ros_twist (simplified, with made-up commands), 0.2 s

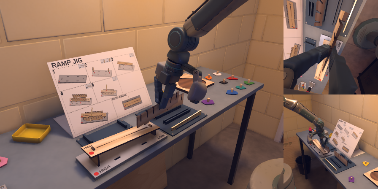R 515 -37 128, 21 8 -97, -97 16 -20, 5. Camera 116 582 505, 57 -71 -42, -78 -63 1

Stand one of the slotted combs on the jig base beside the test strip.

twist: {linear: {x: -0.019, y: 0.265, z: -0.007}, angular: {x: 0.40, y: 0.31, z: 0.06}}
gripper: {position: 0.000}
